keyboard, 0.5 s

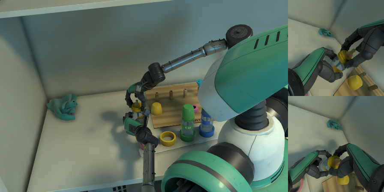R -81 755 1000, -1 100 0, -81 -1 59, 45, tips 16 15 124, 24 74 125, 7 76 125, -10 43 56, -22 41 51. L -81 814 1002, 26 33 91, 96 0 -27, 44, tips 16 -15 124, 24 -74 125, 7 -76 125, -10 -43 56, -22 -42 51. Base. Camera 883, -4 57 82, 100 6 0

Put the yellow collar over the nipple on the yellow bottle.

R> d2 w3 e53 x15 L> x15
